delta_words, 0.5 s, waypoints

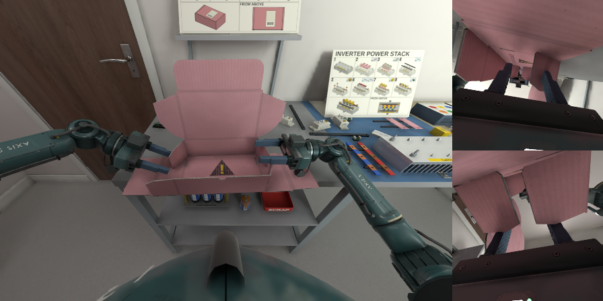R 103 297 330, -100 0 -2, 2 -2 -100, 64. L -179 334 320, 86 52 3, -3 -1 100, 55. Base. Head 0 42. Camera 1182, 0 67 74, 100 0 0

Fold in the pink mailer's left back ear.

R left 2 down 10 near 1 tipaway 0 open 1 L right 37 down 1 near 10 tipaway 0 close 1 B500500500 E501499
